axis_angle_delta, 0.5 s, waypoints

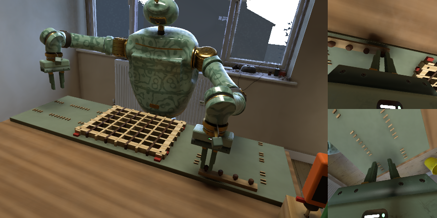R 480 -359 905, 0 0 -100, 93 -36 0, 30. L 639 379 827, 0 -1 -100, -1 -100 1, 13. Base. Camera 1196 416 1231, -87 -30 -39, -36 93 8

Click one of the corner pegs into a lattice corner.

right position: -0.1 0.0 0.0
left position: -2.7 -5.1 3.9; rotation: 0.06 0.13 0.99 0.7; gripper: 0.0
base: 0.0 0.0 0.0
